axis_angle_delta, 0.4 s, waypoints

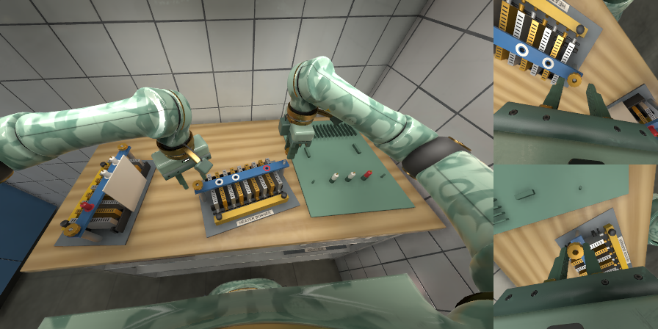R 474 -169 145, 0 -1 -100, -100 5 0, 27. L 403 113 138, 0 0 -100, -50 87 0, 42. Base. Camera 152 -6 516, 61 -6 -79, -10 -100 0

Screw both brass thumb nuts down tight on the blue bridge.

right position: -0.4 0.9 -1.7; rotation: 0.38 0.14 0.91 0.6; gripper: 0.0
left position: 0.0 0.0 0.0; rotation: -0.69 -0.19 -0.70 0.2
base: 0.0 0.0 0.0
